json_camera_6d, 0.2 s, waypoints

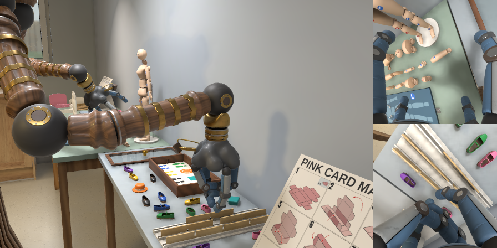R 75 213 928, -1 98 21, 92 -7 38, 0, tips 0 34 115, 15 0 179, 0 -8 139, -15 0 179. L -386 -47 1761, 38 66 64, 70 25 -67, 195, tips 0 110 179, 110 0 179, 0 -110 179, -110 0 179. Base. Camera 500, 0 -98 -21
{"right": {"position": [0.075, 0.213, 0.928], "rotation": [-0.390, -0.193, 0.900, 0.921, -0.071, 0.384], "gripper": 0.000, "thumb": [0.000, 0.034, 0.115], "index": [0.015, 0.000, 0.179], "middle": [0.000, -0.008, 0.139], "ring": [-0.015, 0.000, 0.179]}, "left": {"position": [-0.386, -0.047, 1.761], "rotation": [0.600, -0.708, 0.371, 0.702, 0.245, -0.668], "gripper": 0.195, "thumb": [0.000, 0.110, 0.179], "index": [0.110, 0.000, 0.179], "middle": [0.000, -0.110, 0.179], "ring": [-0.110, 0.000, 0.179]}, "base": [0.000, 0.000, 0.000]}

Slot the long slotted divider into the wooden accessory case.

{"right": {"position": [0.085, 0.237, 0.938], "rotation": [-0.404, -0.188, 0.895, 0.915, -0.081, 0.395], "gripper": 0.000, "thumb": [0.000, 0.034, 0.121], "index": [0.015, 0.000, 0.179], "middle": [0.000, -0.015, 0.128], "ring": [-0.015, 0.000, 0.179]}, "left": {"position": [-0.386, -0.047, 1.761], "rotation": [0.605, -0.705, 0.371, 0.700, 0.248, -0.670], "gripper": 0.195, "thumb": [0.000, 0.110, 0.179], "index": [0.110, 0.000, 0.179], "middle": [0.000, -0.110, 0.179], "ring": [-0.110, 0.000, 0.179]}, "base": [0.000, 0.000, 0.000]}
